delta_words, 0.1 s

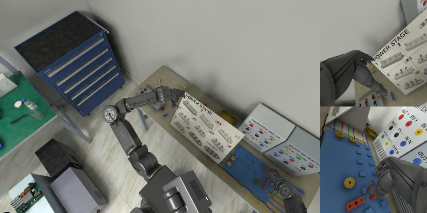R 546 1161 134, -1 100 8, -10 -8 99, 11, tips 14 23 90, 14 57 91, 6 36 62, -8 33 55, -18 33 50. L 47 898 510, 0 100 0, -70 0 -72, 81, tips 13 10 103, 18 -89 104, 3 -90 105, -11 -90 102, -24 -88 86. Base. Camera 1211, -6 88 47, 100 7 0

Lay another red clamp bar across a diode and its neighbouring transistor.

R right 30 down 6 near 3 tipaway 1 ccw 19 close 1t500500500i500500500m500501499r500500500l500500500 L right 0
